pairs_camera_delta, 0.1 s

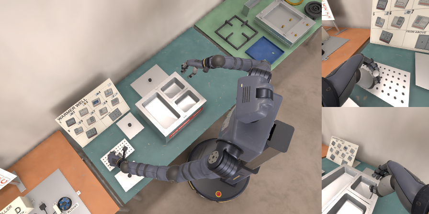R 151 -197 1586, -39 58 71, -77 -63 10, 25, tips 15 27 124, 21 67 125, 4 66 125, -12 67 121, -28 69 109. L -286 307 1722, 9 -9 99, 99 7 -8, 15, tips 15 -33 123, 23 -62 125, 5 -64 124, -10 -42 56, -22 -42 51. Base. Camera 1737, -5 -38 -92

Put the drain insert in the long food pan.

R: position x=+1 y=+0 z=+0 grip=+1 thumb thumb_x=+0 thumb_y=-1 thumb_z=+0 little little_x=+0 little_y=+0 little_z=+0 | L: position x=+10 y=-23 z=-32 rotation rx=+0.2 ry=+1.7 rz=+4.0 grip=-15 thumb thumb_x=+3 thumb_y=-23 thumb_z=-9 index index_x=-2 index_y=+12 index_z=-4 middle middle_x=+0 middle_y=+12 middle_z=-5 ring ring_x=+0 ring_y=+0 ring_z=+0 little little_x=+0 little_y=+0 little_z=+0 | base forward=+0 left=+0 turn_left=+0.0
